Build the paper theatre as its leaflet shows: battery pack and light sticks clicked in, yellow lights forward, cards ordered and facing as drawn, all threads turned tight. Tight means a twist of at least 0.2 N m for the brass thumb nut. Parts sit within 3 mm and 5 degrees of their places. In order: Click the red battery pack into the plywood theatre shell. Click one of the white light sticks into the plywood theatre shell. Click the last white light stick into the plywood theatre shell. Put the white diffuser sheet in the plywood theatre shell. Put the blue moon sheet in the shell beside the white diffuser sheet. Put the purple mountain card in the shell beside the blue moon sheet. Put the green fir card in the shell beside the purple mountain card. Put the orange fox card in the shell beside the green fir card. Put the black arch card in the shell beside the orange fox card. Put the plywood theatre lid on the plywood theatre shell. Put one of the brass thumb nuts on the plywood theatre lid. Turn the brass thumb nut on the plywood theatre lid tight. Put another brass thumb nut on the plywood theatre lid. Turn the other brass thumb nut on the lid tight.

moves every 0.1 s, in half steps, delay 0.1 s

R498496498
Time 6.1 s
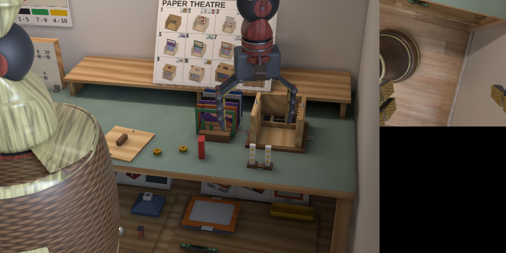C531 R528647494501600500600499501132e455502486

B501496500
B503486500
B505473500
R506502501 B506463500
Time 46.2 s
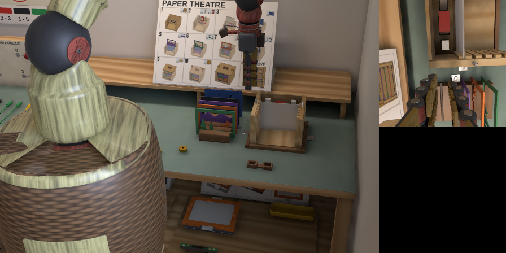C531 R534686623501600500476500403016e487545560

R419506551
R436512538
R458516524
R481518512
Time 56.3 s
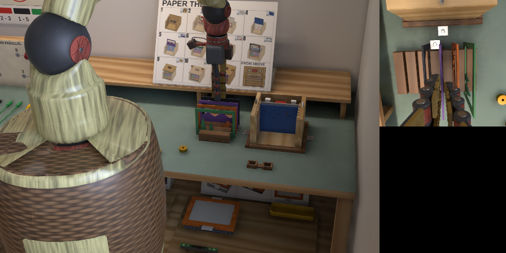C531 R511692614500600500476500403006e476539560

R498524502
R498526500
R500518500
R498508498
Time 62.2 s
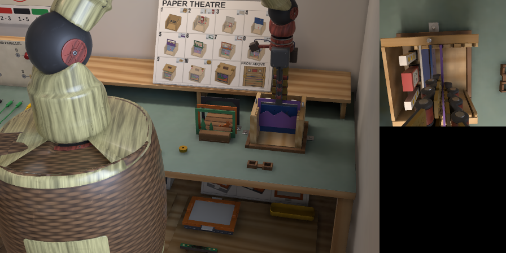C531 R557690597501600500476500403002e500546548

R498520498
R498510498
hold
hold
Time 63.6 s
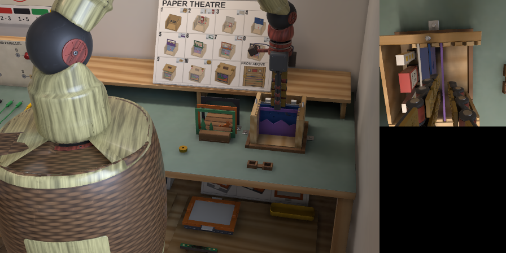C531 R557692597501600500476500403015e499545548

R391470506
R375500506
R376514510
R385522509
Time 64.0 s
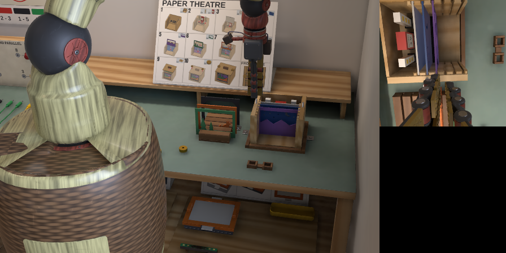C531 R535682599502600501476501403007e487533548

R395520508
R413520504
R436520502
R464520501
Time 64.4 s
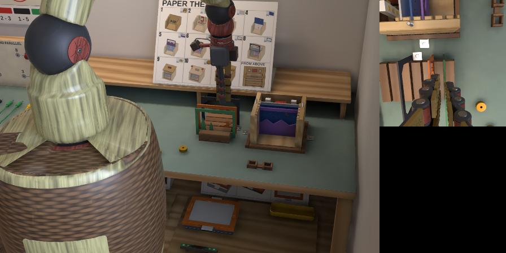C531 R514687601502600500476501403007e476532552

R486518499
R498510498
R498500498
hold
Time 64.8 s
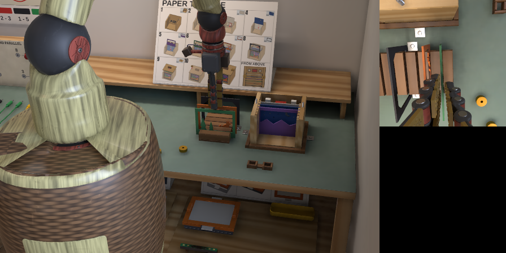C531 R508692601501600500476500403007e475534554

hold
hold
hold
R500510500500500500505
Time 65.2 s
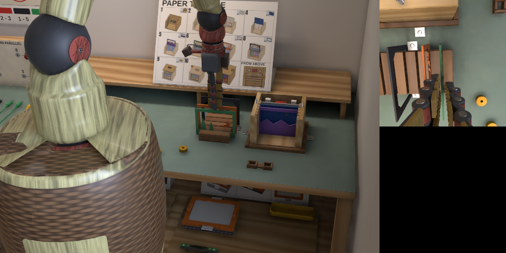C531 R508692601501600500476500403007e475534554

R500522500
R498524500
R498518500
hold
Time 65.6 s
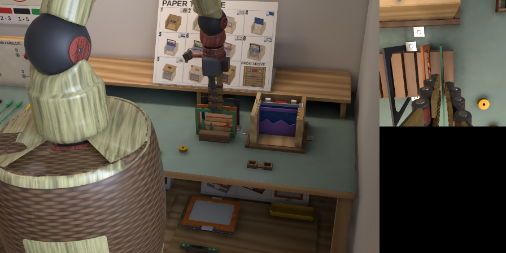C531 R508696602501600500476500403009e476537556

hold
hold
R498498498
hold
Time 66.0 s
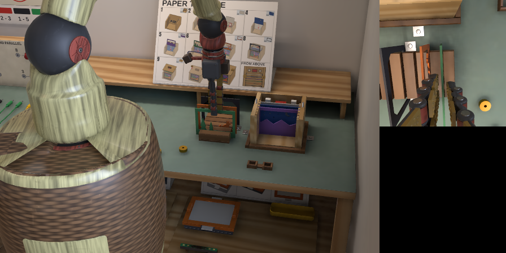C531 R508698602501600500476500403012e477538556

hold
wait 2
R498496498500500500488
hold
R498496498
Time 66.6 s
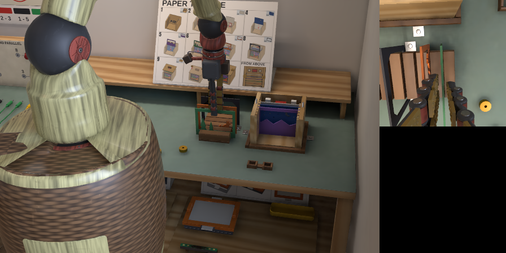C531 R508698602501600500476500403012e477538557

hold
hold
hold
hold
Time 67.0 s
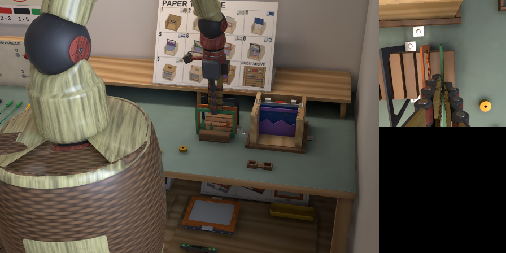C531 R508698602501600500476500403003e477538557

hold
hold
hold
R498488498
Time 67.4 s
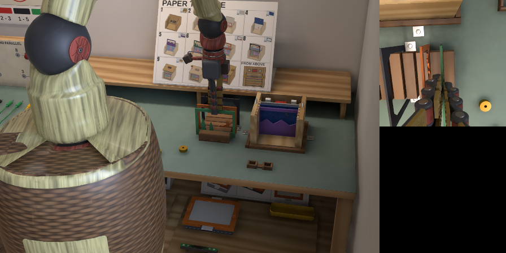C531 R508698602501600500476500403002e477538557

R498476498
R498452498
R498424498
R511400495
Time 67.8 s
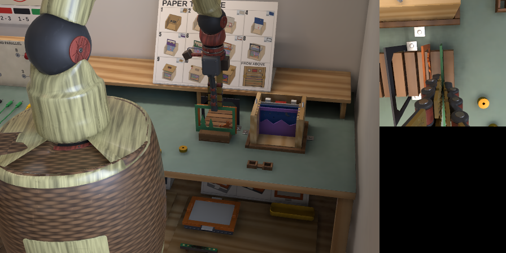C531 R508693602501600500476500403002e475534555

R531388491
R559398488500500502500
R588420484
R609446478
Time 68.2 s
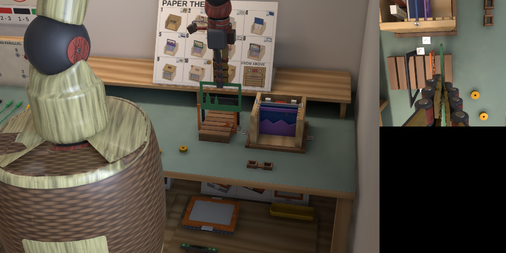C531 R515671600501600501476501403002e473521545

R621466477
R619478477
R611482476
R590492478
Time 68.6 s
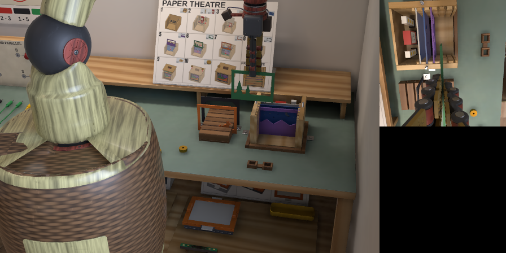C531 R540663596499600501476500403002e484523541

R564512484
R537528489
R515526495
R500514498
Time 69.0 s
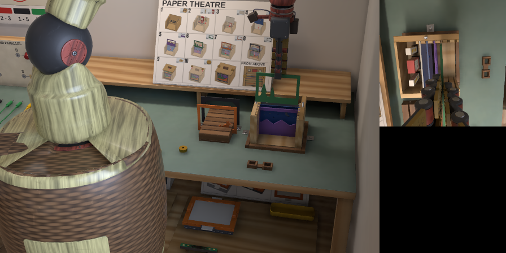C531 R556666593500600500476500403002e493529540

R496502498
hold
R498496498
hold
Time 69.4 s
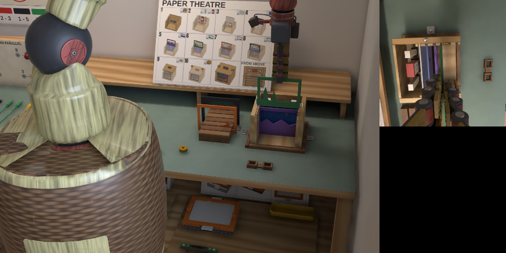C531 R556668593501600500476500403002e494530540

R498500498
R498502498
R498504498
R498506498
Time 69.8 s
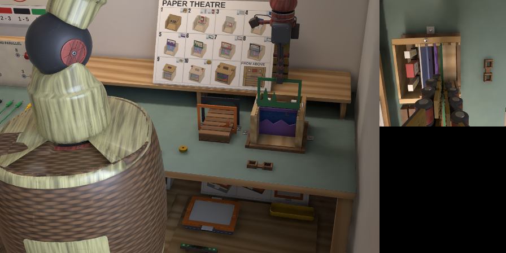C531 R556668593500600500476500403002e494531541

R496510498
R496510496
R496512496
R498514498
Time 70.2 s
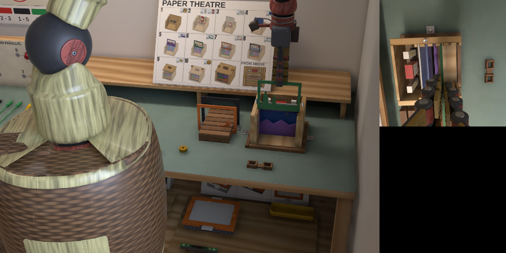C531 R556671593501600500476500403002e495532541

R498520498
R498528498
R498540498
R498550498
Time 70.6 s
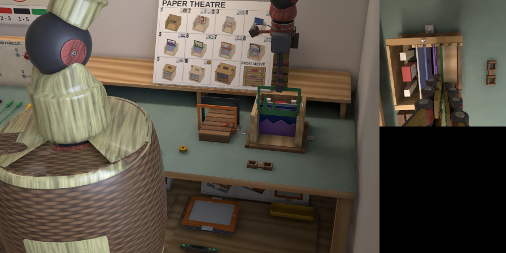C531 R556675593500600500476500403002e496536542

R498554498
R498554498
R498546498
R498534498
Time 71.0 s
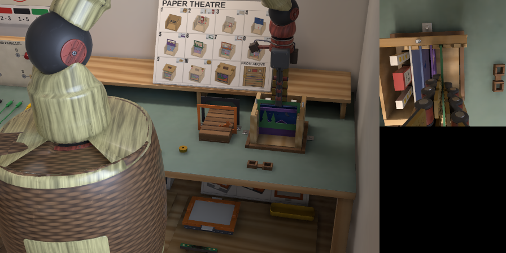C531 R557689593500600500476500403002e500544545

R498524498
R498514498
R498506498
hold
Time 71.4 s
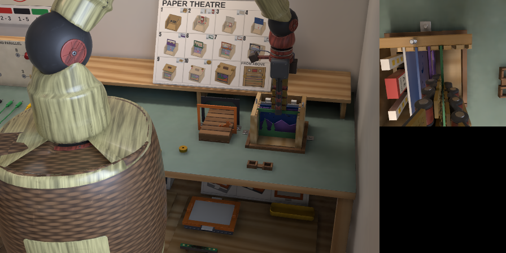C531 R557696593500600500476500403002e501548546

hold
R498498498500500500510
hold
R498494500
R498482500
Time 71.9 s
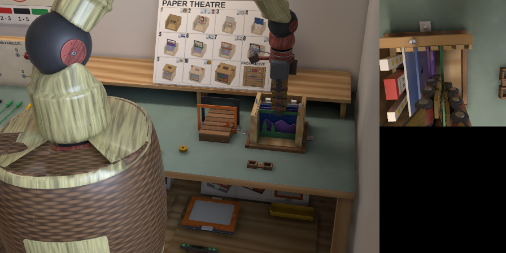C531 R557696593501600500476500403002e501549546

R494466501500500498505
R481438506
R461422512500500500492
R425434523
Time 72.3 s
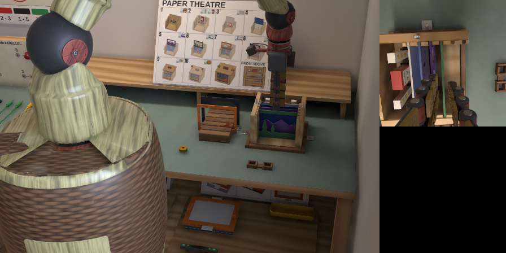C531 R555690593501600500476501403016e499543546

R395464530
R378490537500500500500
R378506539
R384512535
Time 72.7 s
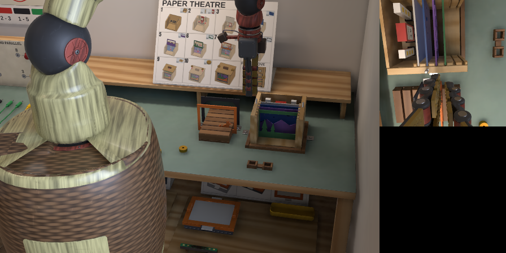C531 R531682601502600500475501403006e486533548

R394514532
R420526522
R449538513
R476536504
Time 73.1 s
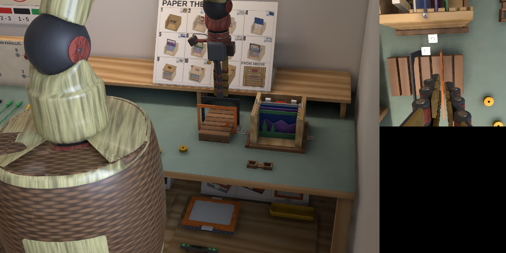C531 R511687607502600500476501403006e476532554

R492522501
R496508500
hold
R496496498
